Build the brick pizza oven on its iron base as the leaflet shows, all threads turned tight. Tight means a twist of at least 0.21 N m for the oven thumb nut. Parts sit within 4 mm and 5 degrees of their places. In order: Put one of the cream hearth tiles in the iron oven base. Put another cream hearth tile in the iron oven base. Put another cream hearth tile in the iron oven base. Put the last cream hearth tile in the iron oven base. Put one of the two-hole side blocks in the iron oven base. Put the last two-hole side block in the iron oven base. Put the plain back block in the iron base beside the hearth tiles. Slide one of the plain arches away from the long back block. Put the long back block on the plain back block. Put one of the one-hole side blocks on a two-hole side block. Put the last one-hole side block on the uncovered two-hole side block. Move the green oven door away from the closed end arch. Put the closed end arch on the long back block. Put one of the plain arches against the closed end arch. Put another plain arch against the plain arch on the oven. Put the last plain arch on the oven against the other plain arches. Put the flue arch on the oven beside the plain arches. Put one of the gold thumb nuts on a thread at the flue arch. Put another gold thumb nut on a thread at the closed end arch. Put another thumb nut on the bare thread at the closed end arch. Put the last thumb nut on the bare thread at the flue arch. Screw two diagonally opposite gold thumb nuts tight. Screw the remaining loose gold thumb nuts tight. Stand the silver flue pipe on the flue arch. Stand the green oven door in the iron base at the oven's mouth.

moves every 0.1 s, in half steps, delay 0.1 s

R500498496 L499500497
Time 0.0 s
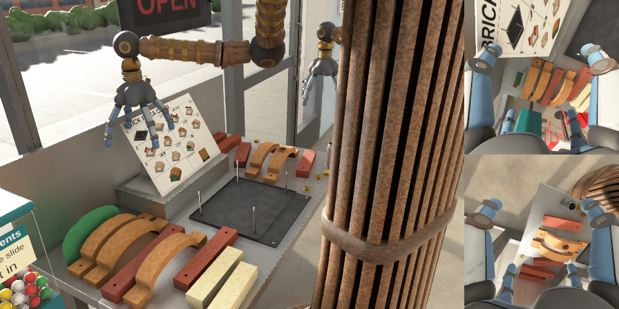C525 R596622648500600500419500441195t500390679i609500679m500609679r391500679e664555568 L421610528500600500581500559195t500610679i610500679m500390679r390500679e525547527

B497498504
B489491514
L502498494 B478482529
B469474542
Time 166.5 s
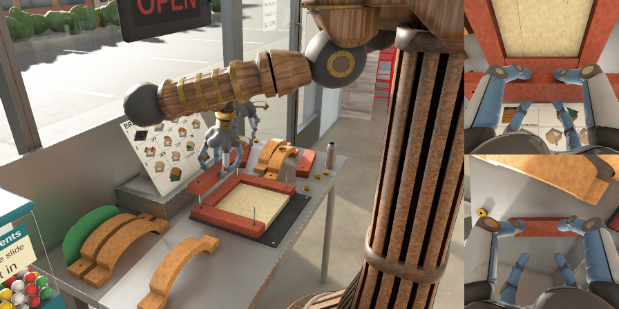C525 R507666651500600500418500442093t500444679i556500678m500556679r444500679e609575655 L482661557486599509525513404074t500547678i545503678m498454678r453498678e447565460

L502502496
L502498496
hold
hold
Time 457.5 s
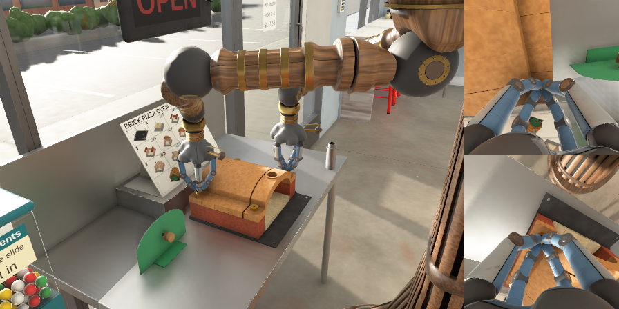C525 R547661560500600500432500427006t500487679i513500679m500513679r487500679e619571632 L465661528499600500524500403006t500513680i513500679m500487679r487500679e479541436

R503498499498412499500 L503500499501406498500e501502507
R503500499500412500500 L503500499501406498500
R503500499500414500500 L501498498500406500500e501500507
R501498498500414500500 L502500496500406500500
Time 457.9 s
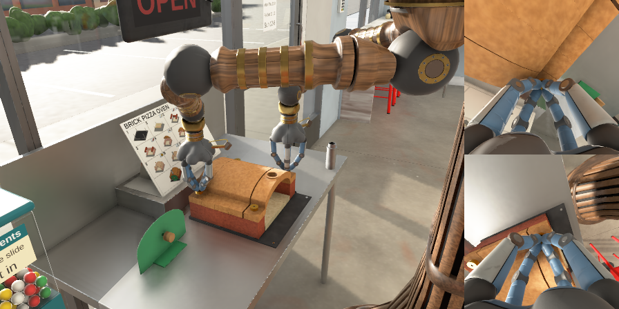C525 R547661560500600500500500400006t500487679i513500679m500513679r487500679e613558633 L465662528500600500587500451006t500513680i513500679m500487679r487500679e479540437

R501498498500412500500 L501498498500406500500e501504509
R501498498500412500500e473456497 L501498498500406500500
R503498499500414500500 L501496498500406500500
R503498499500414500500 L503498499500406500500e501500507
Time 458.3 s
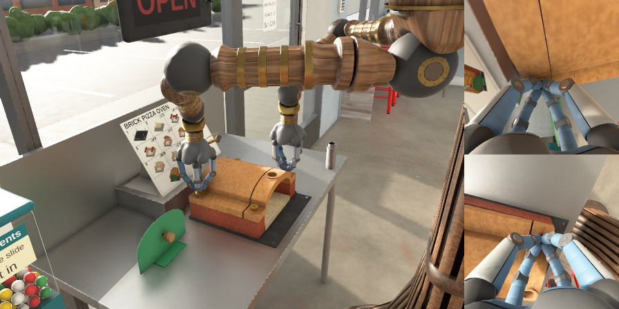C525 R547661560500600500563500422006t500487679i513500679m500513679r487500679e608548632 L464661528500600500598500522006t500513680i513500679m500487679r487500679e479539438

R501500498500412500500 L503500497500408500500
R501498498500412500500 L503498499502408501500e501500509
R503498499500414500500 L501498498502406501500
R503504499498430499500 L501502498500424500500
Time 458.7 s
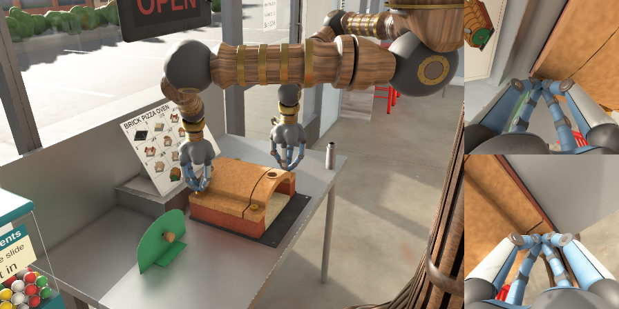C525 R547661560500600501598500478006t500487679i513500679m500513679r487500679e603540631 L465661528500600501559500581006t500513680i513500679m500487679r487500679e479538438

R501512498498466499500 L503514497500462500500
R502516501500510500500e496514498 L503516499500508500500e502512510
R503512499499556502500e511534505 L503516499500556500500e504514511
R501512498500586500500e519550506 L502516501500586500500i499500500e499520508
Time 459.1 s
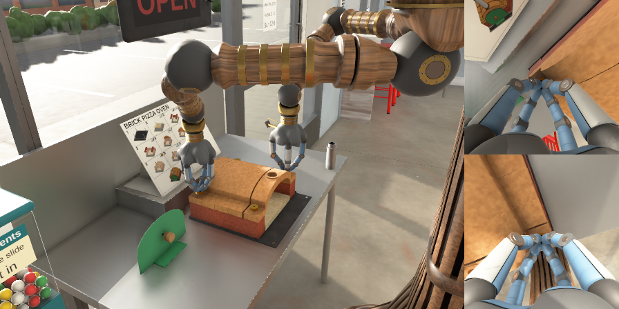C525 R547662560500600500597500475006t500487679i513500679m500513679r487500679e603541631 L465662528500600500560500580006t500513679i513500679m500487679r488500679e479539439

R500512500498596499500e523554508 L502516501500596500500e504522502
R500512500498596499500t500502499i499501500e524554506 L503516499500598500500m500501500e503522503
R501512498500598500500e524556504 L503516499500598500500e498520504
R501512498500598500500m500499500e525558502 L503516499500598500500e498520504
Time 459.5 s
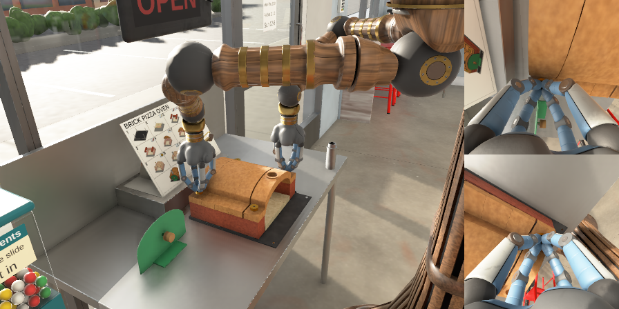C525 R547662560500600500556500417006t500487679i513500679m500513679r487500679e609551632 L464662528499600500598501520006t500513679i512500679m500487679r488500679e479540438

R500512500500596500500t500501500e526560500 L503516499500596500500e498520504
R500512500500596500500r501500500e527560498 L504516500501596498500e498518504
R500512500500598500500e526560496 L504516500501598498500r500499500e498518504
R502512501500598500500t500501499e526558496 L504516500500598500500e504520502
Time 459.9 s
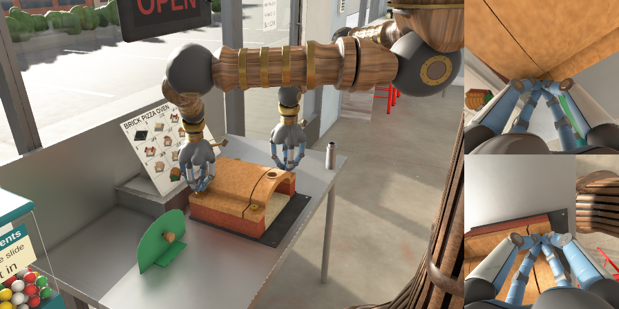C525 R547662560500600500487500401006t500487680i512499679m500512679r487500679e615562633 L464662528500600500587501450006t500513679i512500679m500488679r488501679e479541438

R502512501502596501500 L504516500500596500500e501518503
R502512501502596501500 L503516497498596499500e501520503
R502512501500598500500 L503516497498598499500e501520503
R502512501501598498500 L503516497500598500500r501498500e501514503
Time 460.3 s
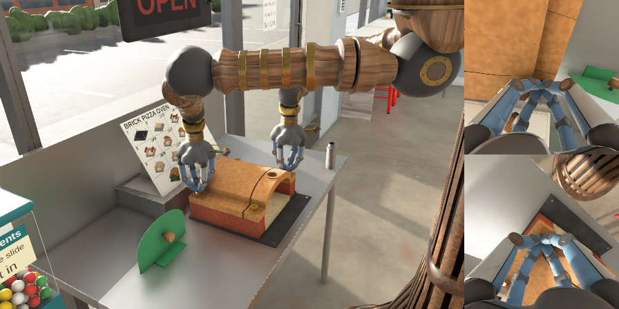C525 R547662560499600500425499434006t500487679i512500679m500513679r487500679e620574631 L464662528499600500531501405005t500513679i512500679m499488679r487501679e479542437

R502512501501596498500i499502500 L503516497500596500500e501512503
R502512501500596500500r501499500 L503516497498596499500m501500500e501516507
R502512501500598500500 L503516497498596499500e501518507
R502512501501598498500 L503516497498596499500e501516507
